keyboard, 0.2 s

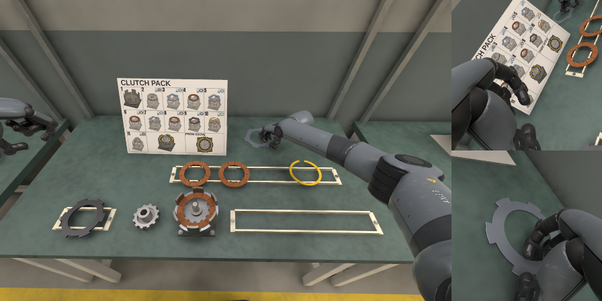R 191 632 615, -1 100 1, -49 -1 87, 7, tips 17 29 108, 25 61 109, 6 44 69, -13 40 61. L -428 319 310, 0 100 1, -59 0 -81, 12, tips 17 -26 108, 26 -66 109, 6 -44 74, -13 -41 67. Base. Camera 632, 0 74 67, 100 0 0

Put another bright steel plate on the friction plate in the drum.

R> r5 x7 middle 0 0 -1 ring 0 0 -2
